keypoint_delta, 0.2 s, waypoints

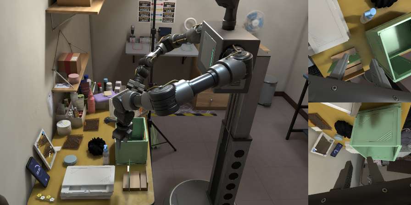R -106 845 1517, -30 58 -76, 94 33 -12, 33. L -118 877 1113, -7 98 18, 50 -12 86, 47. Base. Camera 1091, 3 49 87, 100 -5 0

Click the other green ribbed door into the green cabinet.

R460495511511523511514511509 L504496491499504496516503478 B500500500
